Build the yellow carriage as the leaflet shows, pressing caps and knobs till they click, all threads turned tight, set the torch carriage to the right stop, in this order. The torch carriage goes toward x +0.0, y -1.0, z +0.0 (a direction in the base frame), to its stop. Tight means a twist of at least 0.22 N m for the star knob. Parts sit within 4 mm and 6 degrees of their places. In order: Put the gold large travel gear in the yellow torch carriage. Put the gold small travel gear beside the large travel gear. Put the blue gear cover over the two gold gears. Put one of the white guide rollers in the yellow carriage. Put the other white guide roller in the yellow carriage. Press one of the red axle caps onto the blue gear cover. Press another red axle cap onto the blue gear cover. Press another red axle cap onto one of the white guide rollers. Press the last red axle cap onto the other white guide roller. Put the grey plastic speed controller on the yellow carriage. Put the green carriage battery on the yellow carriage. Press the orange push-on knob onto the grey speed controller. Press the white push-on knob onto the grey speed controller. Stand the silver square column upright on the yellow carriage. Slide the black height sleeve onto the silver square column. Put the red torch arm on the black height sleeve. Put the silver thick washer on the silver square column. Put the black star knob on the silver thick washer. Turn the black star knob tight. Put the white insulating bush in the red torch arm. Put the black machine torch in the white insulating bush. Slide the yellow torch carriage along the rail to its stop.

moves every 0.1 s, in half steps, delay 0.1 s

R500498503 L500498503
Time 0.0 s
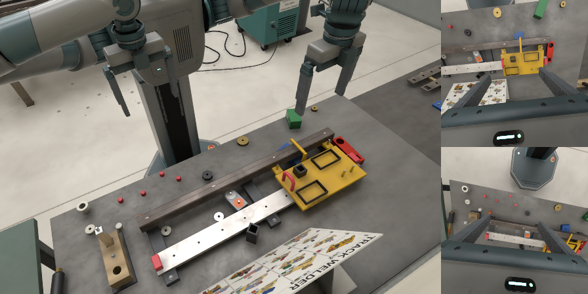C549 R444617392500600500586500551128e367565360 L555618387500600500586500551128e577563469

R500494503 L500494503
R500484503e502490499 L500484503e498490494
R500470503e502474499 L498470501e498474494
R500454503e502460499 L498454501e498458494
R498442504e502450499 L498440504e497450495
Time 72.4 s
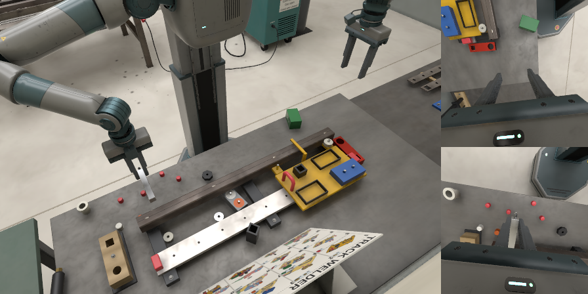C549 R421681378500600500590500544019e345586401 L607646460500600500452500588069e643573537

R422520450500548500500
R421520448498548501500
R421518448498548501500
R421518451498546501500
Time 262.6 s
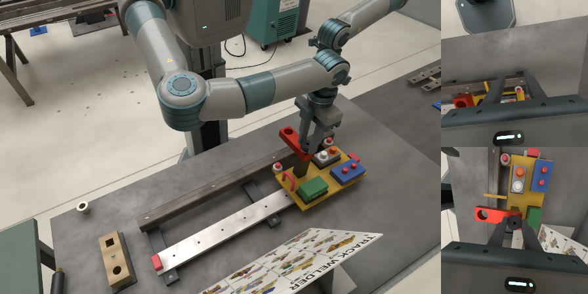C549 R554659385500600499536499407038e472590362 L573666439500600500588500547050e639577488

R498498501502630499500
R498498501502632499500
R498498501500632500500
R497498502500632500500
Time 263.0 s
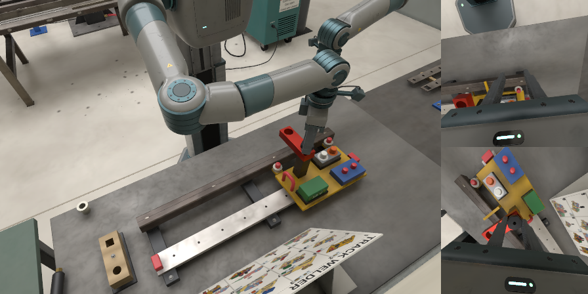C549 R554659384500600500460500408038e472593362 L573666439500600500588500547050e639577488

R497498502500632500500
R498498501500630500500
R498498501500630500500
R498498501499630498500
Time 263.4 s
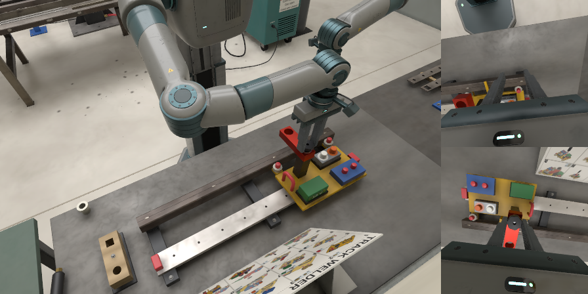C549 R554659385499600500404499472038e472598364 L573666439500600500588500547050e639577488

R497498502499632498500
R496498501499632498500
R497498500499628498500
R497498500502604499500
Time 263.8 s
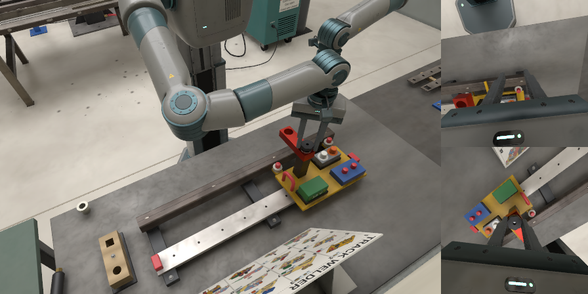C549 R554659385500600499412500547038e472603365 L573666439500600500588500547050e639577488

R497498500500576500500
R496498501500544500500
hold
hold
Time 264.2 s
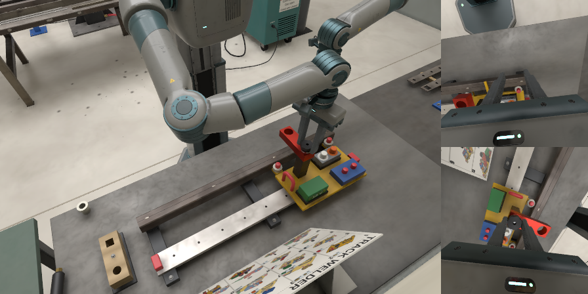C549 R554659385500600500439500579038e473605366 L573666439500600500588500547050e639577488

hold
hold
R497498502500500500516
hold
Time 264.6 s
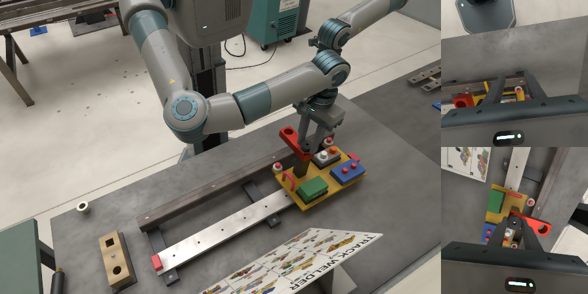C549 R554659385500600500440500580048e472606366 L573666439500600500588500547050e639577488

hold
hold
R497498500500490500500
R497498500500476500500
R497498500500448500500
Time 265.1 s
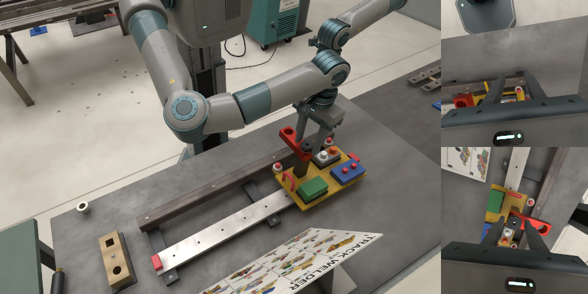C549 R554659385499600500439500579054e473605366 L573666439500600500588500547050e639577488

R497498500500414500500
R498498501500388500500
R497498502500374500500
R497498502502370499500
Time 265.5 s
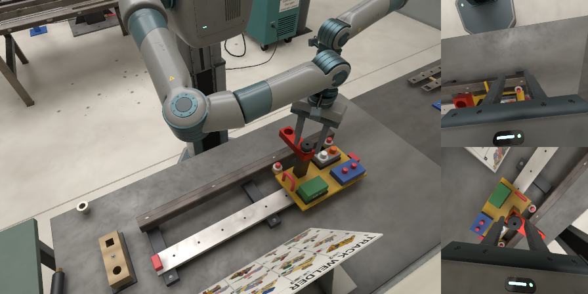C549 R554659385499600500412500547054e473602365 L573666439500600500588500547050e639577488

R496498501502370499500
R497498500500370500500
R498498501500368500500
R498498501500368500500
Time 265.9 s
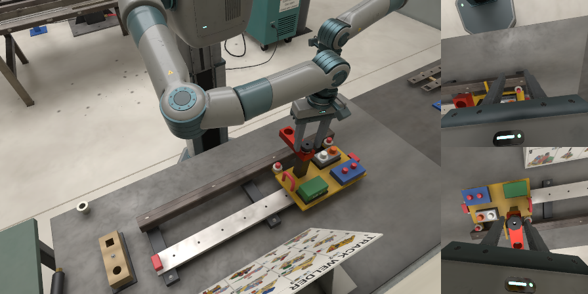C549 R554659385500600500404500472054e472598363 L573666439500600500588500547050e639577488

R498496501502368499500
R496498501500370500500
R496498501500370500500
R496498501500370500500
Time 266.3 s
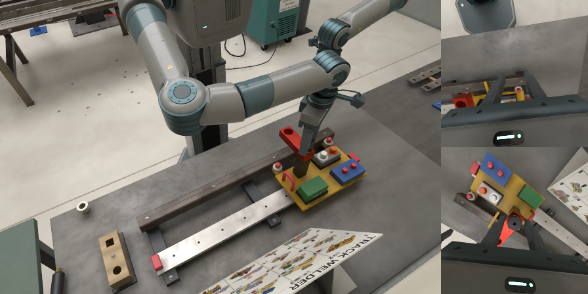C549 R554659385500600499460499408054e472593362 L573666439500600500588500547050e639577488

R497498502501370502500
R498496501501368502500
R498498501501368502500
R498498501502368499500
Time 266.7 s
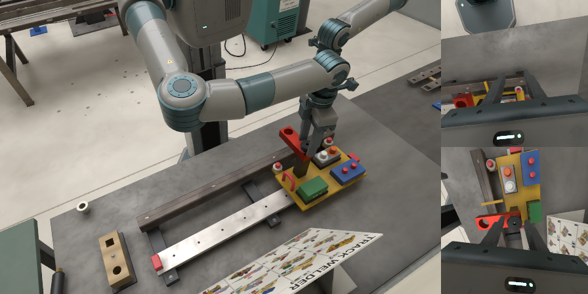C549 R554659385499600499536500407054e473589362 L573666439500600500588500547050e639577488

R497498500502370499500
R496498501500370500500
R496498501500370500500
R497498502500368500500
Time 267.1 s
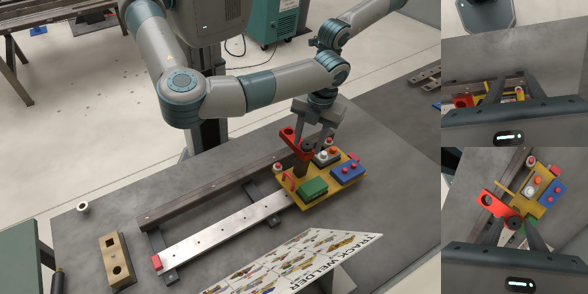C549 R554659384500600500591500458054e473587361 L573666439500600500588500547050e639577488

R498498501500368500500
R497496500500370500500
R497498500501370502500
R496498501501370502500
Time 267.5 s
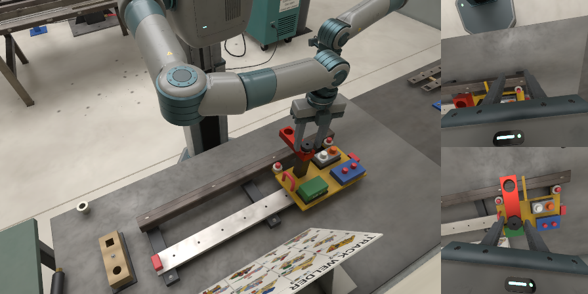C549 R554659385500600500597500525054e473585361 L573666439500600500588500547050e639577488

R497498502500368500500
R497498502500368500500
R498498501500370500500
R497498500500384500500
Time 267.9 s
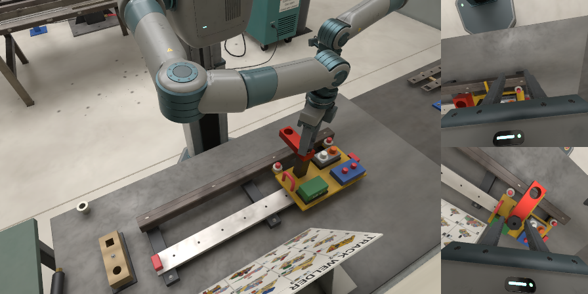C549 R554659385500600500543500590054e473582361 L573666439500600500588500547050e639577488

R497498500500410500500
R496498501500442500500
R497498502500470500500
hold
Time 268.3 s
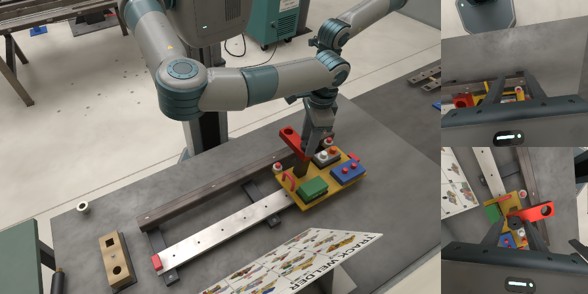C549 R554659384500600500496500600054e473581361 L573666439500600500588500547050e639577488

hold
hold
R497498500500500500460
R497498500500500500460
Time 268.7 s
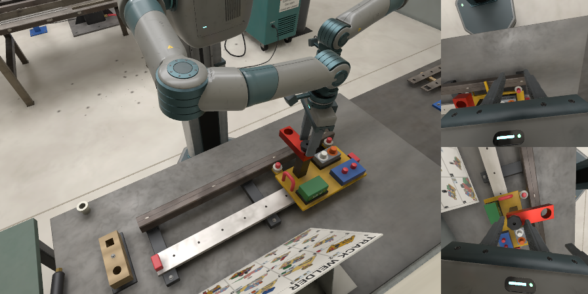C549 R554659385500600500491500600054e473581361 L573666439500600500588500547050e639577488

R497498500500500500460
R497498502500500500490
R497498502500500500490
R497498502500500500490
hold
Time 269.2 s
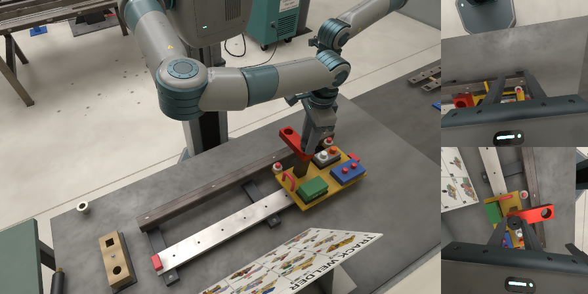C549 R554659385500600500491500600038e473581361 L573666439500600500588500547050e639577488

hold
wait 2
R497498500500516500500
R497500500500538500500
R497500500500572500500
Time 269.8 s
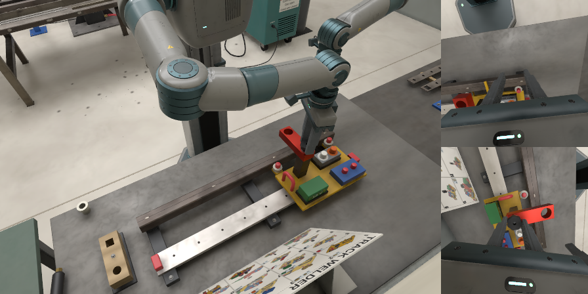C549 R554659385500600500496500600038e473581361 L573666439500600500588500547050e639577488

R496500501499600498500
R497500502499620498500
R497500502500628500500
R497500500500630500500
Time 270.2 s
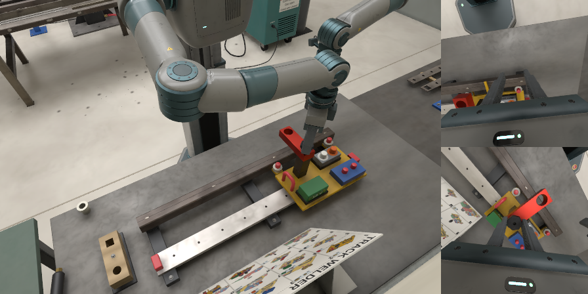C549 R554659385500600500551500586038e473583361 L573666439500600500588500547050e639577488

R497500500500632500500
R496500501500632500500
R496498501500632500500
R496498501500630500500
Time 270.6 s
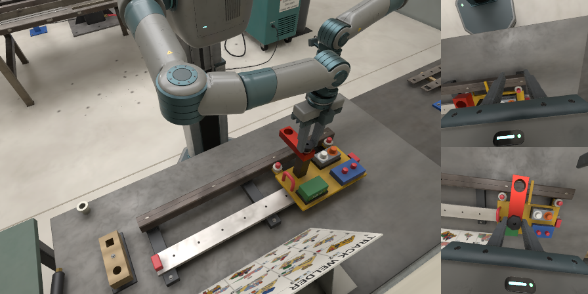C549 R554659385500600500597500525038e472586361 L573666439500600500588500547050e639577488

R497498502500630500500
R497498502500630500500
R497498502500632500500
R497498502500632500500
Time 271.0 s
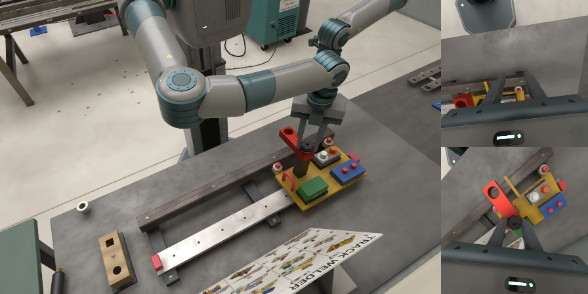C549 R554659385500600500591500459038e472587361 L573666439500600500588500547050e639577488

R497498502500632500500
R497498502500630500500
R497498502500630500500
R498498501502632499500
